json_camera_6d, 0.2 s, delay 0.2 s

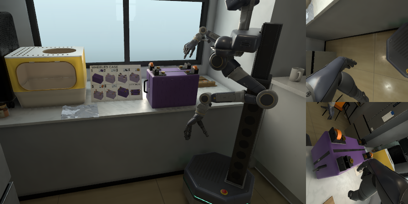R 293 -383 1775, -25 79 55, -68 26 -69, 44, tips 15 6 125, 15 87 126, 6 43 74, -10 40 66, -22 39 60. L 264 203 1244, 22 97 -5, 81 -21 -55, 96, tips 15 12 123, 21 -106 124, 4 -106 125, -13 -107 122, -28 -104 102. Base. Camera 1392, 3 -91 -41
{"right": {"position": [0.293, -0.383, 1.775], "rotation": [0.689, 0.551, -0.471, -0.679, 0.263, -0.686], "gripper": 0.044, "thumb": [0.015, 0.006, 0.125], "index": [0.015, 0.087, 0.126], "middle": [0.006, 0.043, 0.074], "ring": [-0.010, 0.040, 0.066], "little": [-0.022, 0.039, 0.060]}, "left": {"position": [0.264, 0.203, 1.244], "rotation": [0.543, -0.085, 0.835, 0.809, -0.213, -0.548], "gripper": 0.096, "thumb": [0.015, 0.012, 0.123], "index": [0.021, -0.106, 0.124], "middle": [0.004, -0.106, 0.125], "ring": [-0.013, -0.107, 0.122], "little": [-0.028, -0.104, 0.102]}, "base": [0.000, 0.000, 0.000]}

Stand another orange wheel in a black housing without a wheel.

{"right": {"position": [0.288, -0.391, 1.834], "rotation": [0.297, 0.458, -0.838, -0.952, 0.082, -0.293], "gripper": 0.044, "thumb": [0.015, 0.007, 0.125], "index": [0.015, 0.088, 0.126], "middle": [0.006, 0.043, 0.074], "ring": [-0.010, 0.040, 0.065], "little": [-0.022, 0.039, 0.060]}, "left": {"position": [0.264, 0.203, 1.244], "rotation": [0.544, -0.086, 0.835, 0.809, -0.214, -0.548], "gripper": 0.096, "thumb": [0.015, 0.012, 0.123], "index": [0.021, -0.106, 0.124], "middle": [0.004, -0.106, 0.125], "ring": [-0.013, -0.107, 0.122], "little": [-0.028, -0.104, 0.102]}, "base": [0.000, 0.000, 0.000]}
